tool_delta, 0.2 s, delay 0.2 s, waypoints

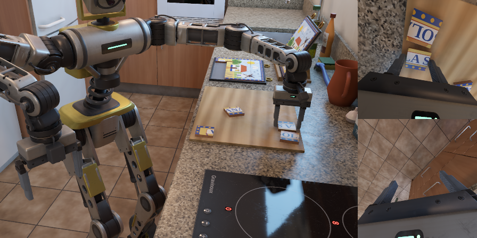R -275 512 654, 0 100 0, 72 0 69, 110. L 359 556 1027, 0 100 0, -98 0 19, 62. Base. Camera 584, 1 47 88, 100 -1 0

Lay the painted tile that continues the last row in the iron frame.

L500500493500500500486 B500500500
